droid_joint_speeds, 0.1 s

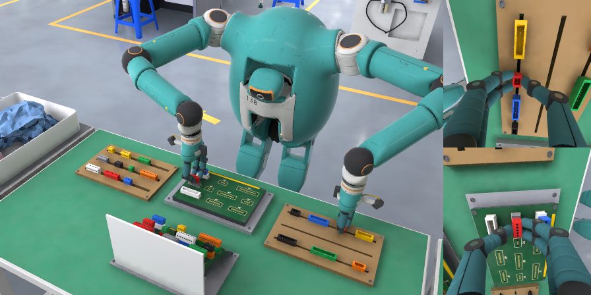R joints 86 46 -76 97 87 -83 -111, 454 -100 61, -6 0 -100, -100 0 6, 9, tips 0 -13 144, 12 13 145, -12 13 146. L joints 81 82 -89 106 -89 66 41, 418 354 31, -5 0 -100, 100 -1 -5, 10, tips 0 14 146, 12 -13 147, -12 -13 147. Torso joints 467. Base. Camera 1302 400 880, -73 -35 -58, -44 90 2

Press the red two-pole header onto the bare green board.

[0.00, 0.00, 0.00, 0.00, 0.00, 0.00, 0.00, 1.00, 0.000, 0.000, 0.000, 0.000, 0.000, 0.000, 0.000, 0.000, 0.000, 0.00, 0.00, 0.00, 0.00, 0.00, 0.00, 0.00, 1.00, 0.000, 0.000, 0.000, 0.000, 0.014, -0.003, 0.000, 0.013, -0.003, 0.000, 0.000, 0.000, 0.00]
